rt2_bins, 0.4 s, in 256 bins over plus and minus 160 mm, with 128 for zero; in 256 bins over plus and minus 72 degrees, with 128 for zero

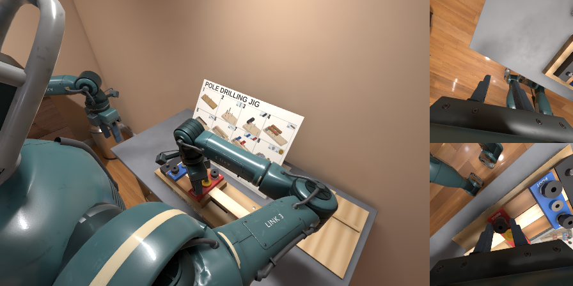R 351 -67 93, 1 0 -100, 65 76 1, 35. L 364 305 142, -1 0 -100, 1 -100 0, 47. Base. Camera 35 -318 618, 65 37 -66, 48 -88 -2

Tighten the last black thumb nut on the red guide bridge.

0 128 128 128 127 129 212 173 128 128 128 128 128 128 147 128 128 128
